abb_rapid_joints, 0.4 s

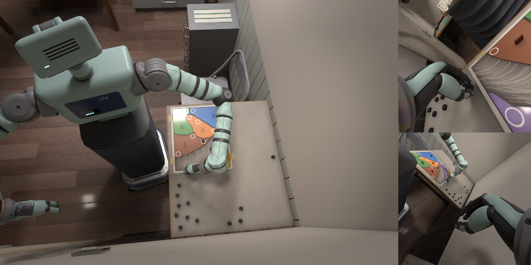R joints 65 77 -34 114 141 -90 6, 402 -198 359, 0 1 -100, 27 96 1, 15, tips 13 25 105, 18 53 105, 3 54 105. L joints 21 63 -29 100 126 -89 -53, 364 289 50, 0 -2 -100, 17 99 -2, 13, tips 13 -26 104, 20 -52 105, 6 -53 105. Torso joints 329. Base. Camera 572 207 1137, -33 15 -93, 30 95 4
T_ROB_R: MoveAbsJ [65.0,76.8,-34.0,113.5,141.3,-90.4,6.4], vmax, fine, tool0;
T_ROB_R: g_MoveTo 15.4;
T_ROB_R: Set_thumb [12.5,25.3,104.7];
T_ROB_R: Set_index [18.0,53.1,105.3];
T_ROB_R: Set_middle [3.1,53.6,104.8];
T_ROB_L: MoveAbsJ [20.5,62.6,-29.2,99.6,126.3,-88.8,-53.0], vmax, fine, tool0;
T_ROB_L: g_MoveTo 13.5;
T_ROB_L: Set_thumb [12.6,-26.2,104.3];
T_ROB_L: Set_index [19.8,-51.8,105.2];
T_ROB_L: Set_middle [5.5,-52.9,104.9];
Set_torso [329.1];
Set_base [0.0,0.0,0.0];

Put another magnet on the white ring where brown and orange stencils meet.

T_ROB_R: MoveAbsJ [65.0,76.7,-34.0,113.5,141.3,-90.4,6.4], vmax, fine, tool0;
T_ROB_R: g_MoveTo 15.3;
T_ROB_R: Set_thumb [12.7,26.0,104.2];
T_ROB_R: Set_middle [3.1,53.7,104.8];
T_ROB_L: MoveAbsJ [4.7,72.2,-21.5,112.4,130.9,-89.3,-61.7], vmax, fine, tool0;
T_ROB_L: g_MoveTo 0.0;
T_ROB_L: Set_thumb [13.1,-31.2,103.4];
T_ROB_L: Set_index [19.6,-48.8,104.7];
T_ROB_L: Set_middle [5.5,-51.5,104.5];
